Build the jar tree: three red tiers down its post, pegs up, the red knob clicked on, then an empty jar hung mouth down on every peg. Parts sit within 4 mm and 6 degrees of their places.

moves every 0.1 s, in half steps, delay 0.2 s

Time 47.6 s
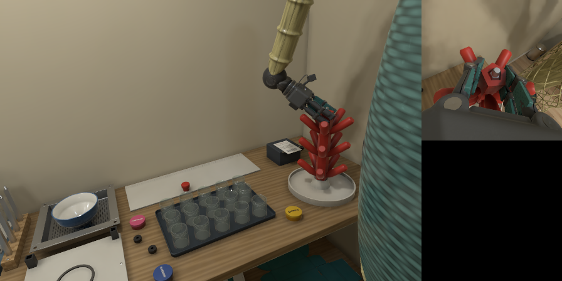C525 R594592483574558465457501410042e583449463

hold
hold
hold
hold
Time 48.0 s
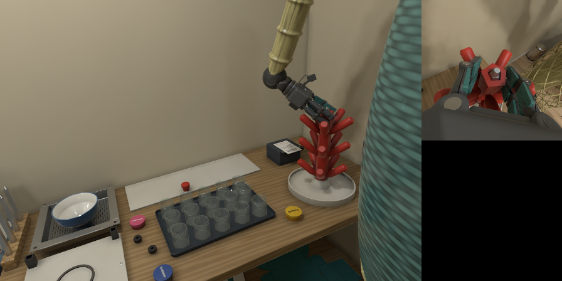C525 R594592483574558465457501410054e583449463

hold
R490490503
R480478510
R461458517
R446444523502502499500
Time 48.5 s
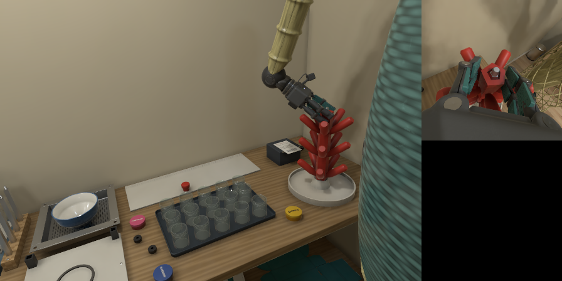C525 R592590484574558465457501410054e583449463

R429442528509512502500e493480481
R416452527516524504500e494486485
R410472527521528507500e480496489
R405492524522530506500e469508494
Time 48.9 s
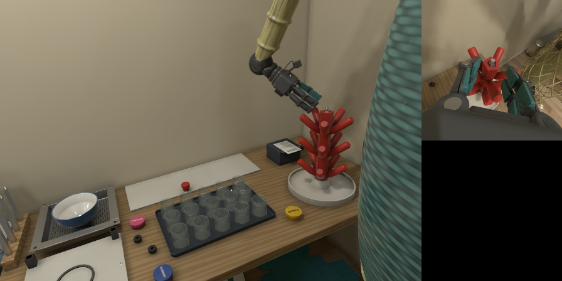C525 R579579489571561464451505413054e581444459

R400508520522530506500
R395518517521530507500
R396526514521530509500
R399532511523530508500
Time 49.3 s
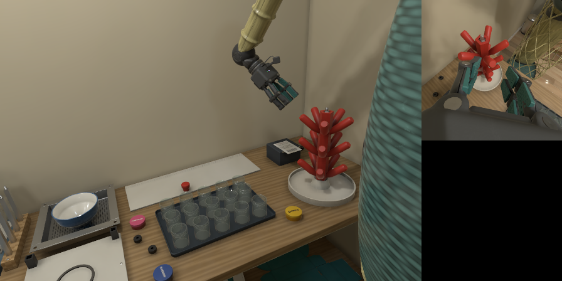C525 R557578494559570460433515428054e575445457

R398538508523530508500
R398542506521530509500
R400544505521530509500
R403546502521530509500
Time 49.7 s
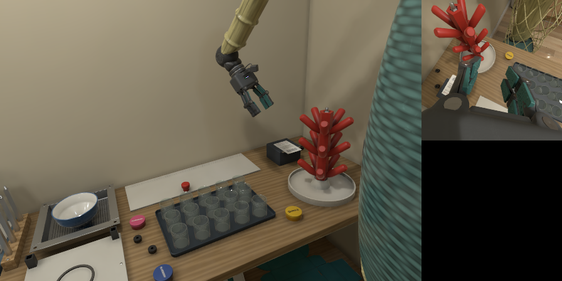C525 R535585497546580460417521448054e564451456

R404550500519528509500e458536497
R404552500519528509500e457538495
R404554498521530509500e454538492
R408556497521528507500
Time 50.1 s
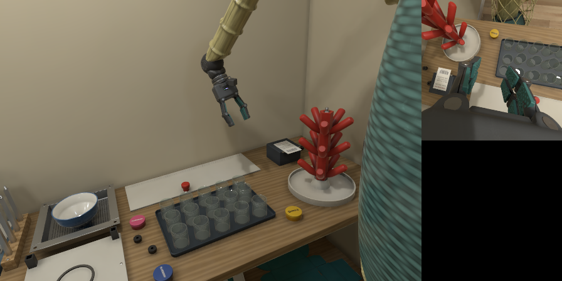C525 R513595498533587464407522470054e554459455

R407558495521528509500
R409560494521528509500
R411562494519528509500
R413566493519528509500
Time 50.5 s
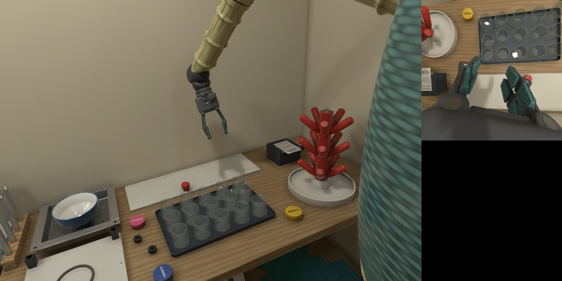C525 R492607497521594472402520494054e542468452

R417570492521530509500
R418574490521530509500
R425578490521530509500
R431582490521528509500
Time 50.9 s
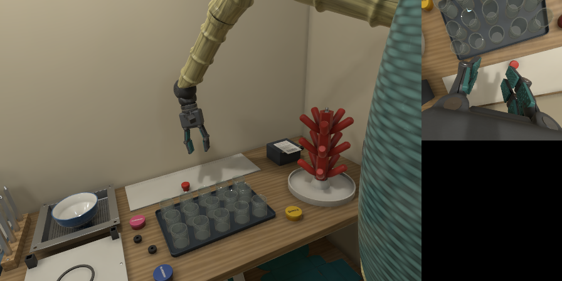C525 R473621495511598482403514518054e530479446

R444584493519528509500
R461582494517526510500
R478564496514518506500
R493542498509510504500
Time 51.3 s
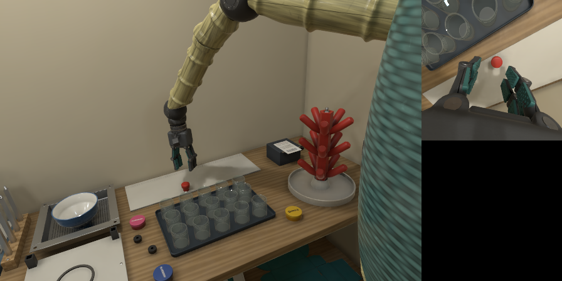C525 R459638494503600494408505540054e519493439

R500520500
R502508501502502501500
hold
hold
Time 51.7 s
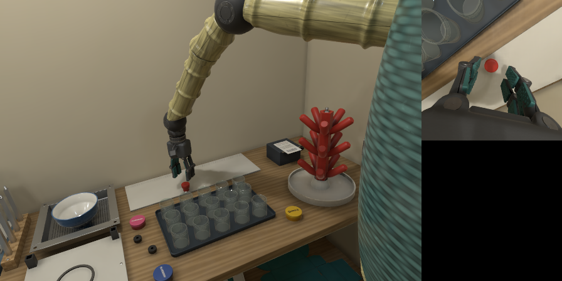C525 R457646493500600500411500546054e515500437

hold
hold
hold
R502508499
R502520501
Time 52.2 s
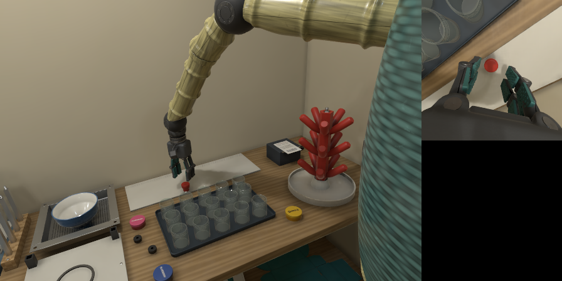C525 R457646493500600500412500547054e515500436

R502538501
R501550502
R502552499
R500540500
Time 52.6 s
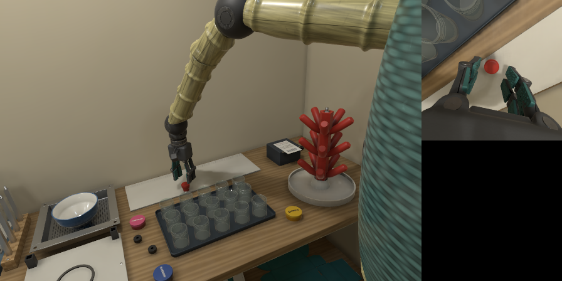C525 R457650494500600500412500547054e515504437

R499526498
R499516498
hold
hold
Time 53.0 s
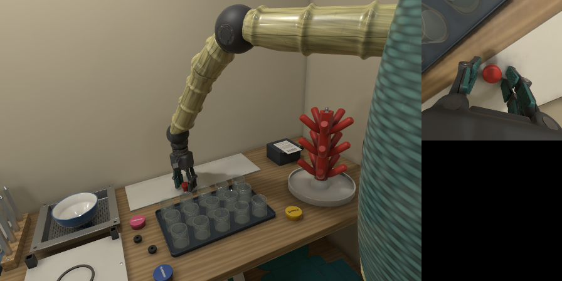C525 R457660494500600500412500547054e514512438

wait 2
R499500498500500500469
hold
R500500500
hold
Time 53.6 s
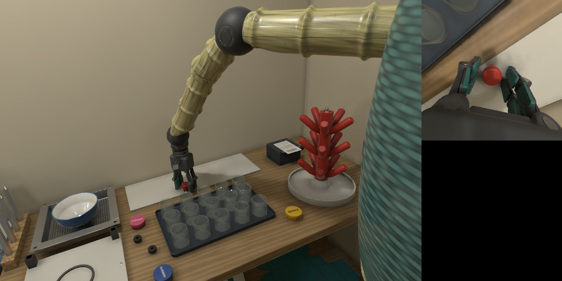C525 R457661494500600500412500547054e514513438

hold
hold
hold
hold
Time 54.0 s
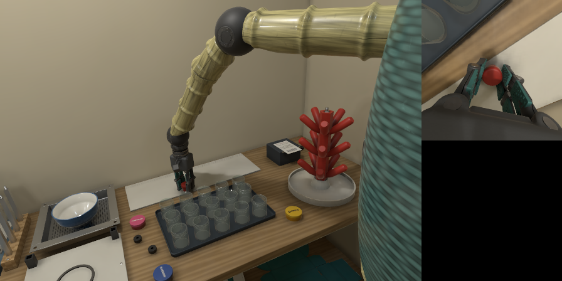C525 R457661494500600500412500547033e514513438

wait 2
R500486500
R502470499
R510450497499496498500
R523436494499490498500
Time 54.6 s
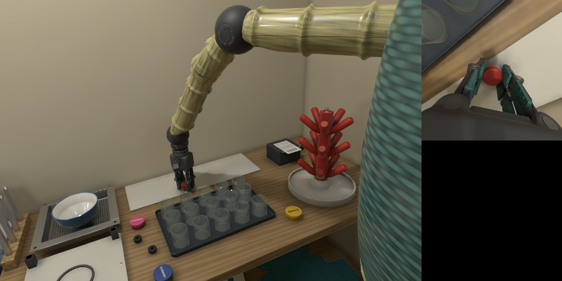C525 R457659494500600500412500547033e514512438

R545426490498486499500
R567428486497486497500
R577430485497486497500
R579432486497486497500
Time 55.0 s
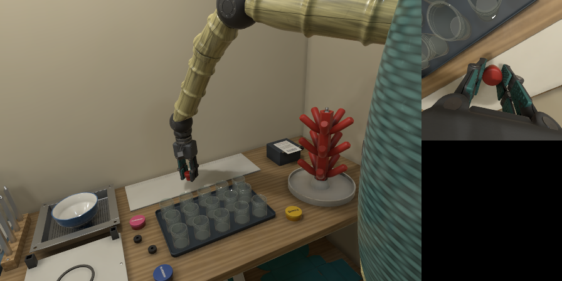C525 R464645492500600500408501540033e517497438

R579434486497488497500
R581436486499488496500
R584438487499488496500
R584438487498488499500e557422509
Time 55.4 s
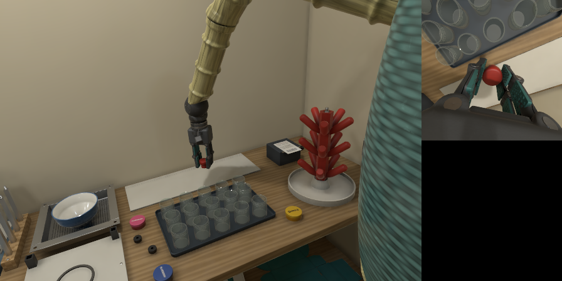C525 R482630489502600499405502530033e525476439

R584438489498488499500e563424509
R585440491498490499500e561428504
R587442490499490496500e560432500
R587440490499490496500e563432497
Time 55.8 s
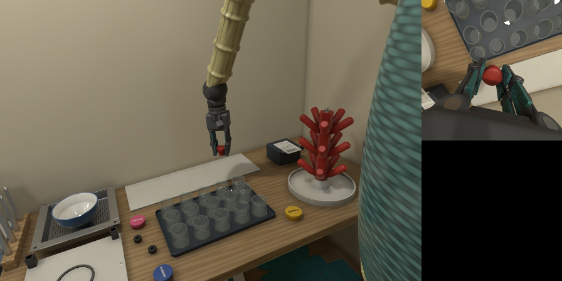C525 R500617486502600499402503522033e538458440

R587440490498490499500e565434494
R587442492498490499500e567438494
R588444494499490498500e571440495
R588444494499490498500e573442492
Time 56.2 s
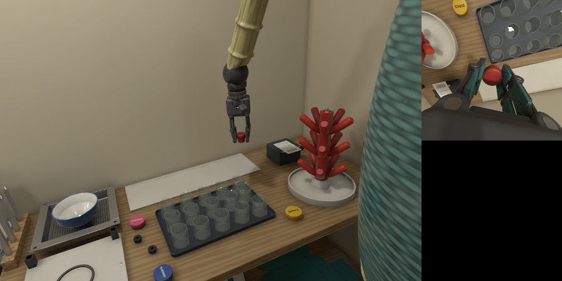C525 R519604484503600498401503514033e552443439

R588444494499488498500e575444487
R588446494499490498500e577448487
R588446496498490501500e579450484
R591446498498490501500e580452482
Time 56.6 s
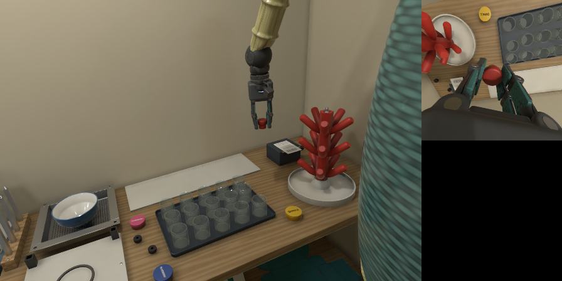C525 R538591483503600499400504506033e569429438

R591450498499490498500e582456481
R591452499499488498500e583460479
R594454501500488500500e589462477
R596456500500490500500
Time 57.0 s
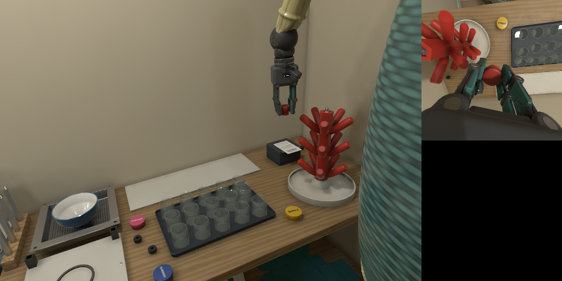C525 R558580482503600498400503498033e587419434

R598460502500488500500
R596468502500486500500
R588486502502486501500
R574504504502488501500
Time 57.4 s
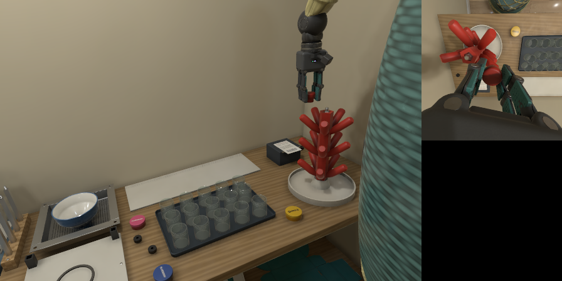C525 R579571482501600498401501488033e608411429

R547518504500490500500
R518524503500494500500
R503516503502496499500
hold
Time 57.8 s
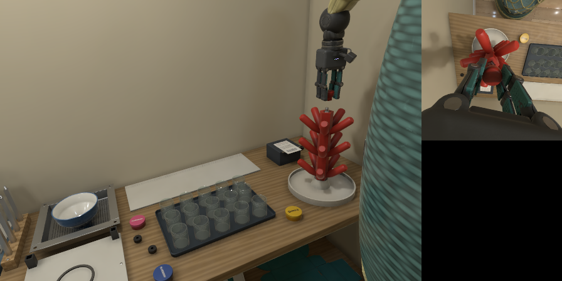C525 R592572483500600499402499480033e623411429

hold
hold
R500500500
hold
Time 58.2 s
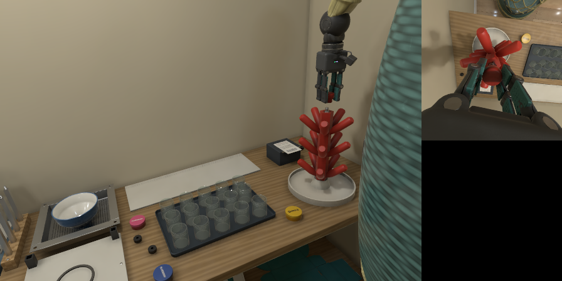C525 R593574483500600500402500478033e622412431

hold
hold
hold
hold
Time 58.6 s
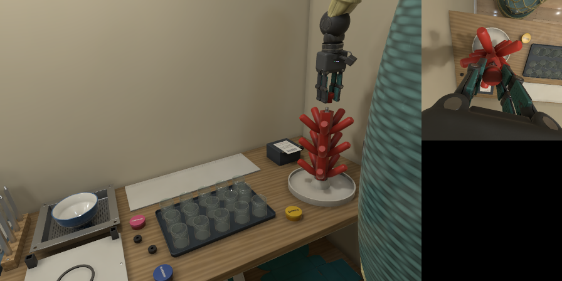C525 R593574483500600500402500478033e622412431

R499510502
R499520502
R498526501
R498524501
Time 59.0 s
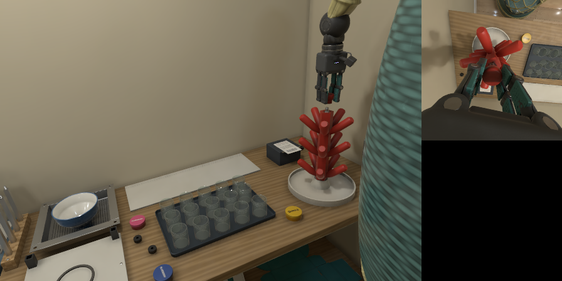C525 R593576483500600500402500478033e622412431

R499516498
R499508498
R499506498
hold
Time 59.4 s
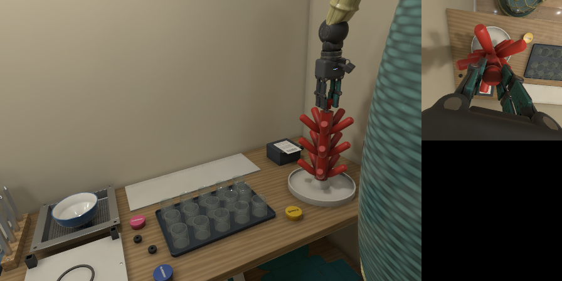C525 R593580484500600500402500478033e619415435

hold
hold
R499506498
R499514498
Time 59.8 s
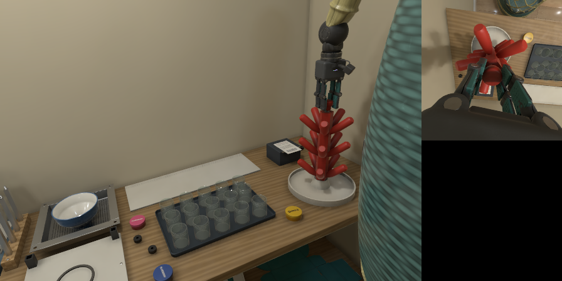C525 R593581484500600500402500478033e619415436

R500520500
R500526500
R500532500
R500534500
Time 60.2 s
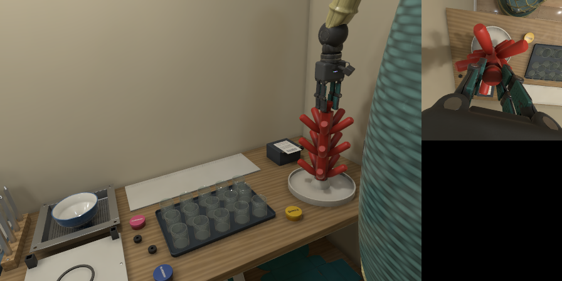C525 R593582484500600500402500478033e618416437

R500534500
hold
hold
R500520500
